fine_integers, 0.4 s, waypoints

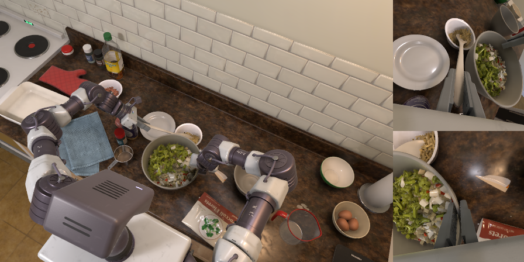R 505 4 91, 20 20 -96, 28 -95 -14, 10. L 550 280 126, 24 -69 -69, -76 -57 31, 14. Camera 24 -150 1223, 48 19 -86, 46 -89 6
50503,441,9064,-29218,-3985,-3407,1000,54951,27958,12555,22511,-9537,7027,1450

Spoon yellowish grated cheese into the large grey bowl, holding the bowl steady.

50561,410,9100,-29376,-3936,-3470,44,54952,27973,12553,22492,-9536,7034,42
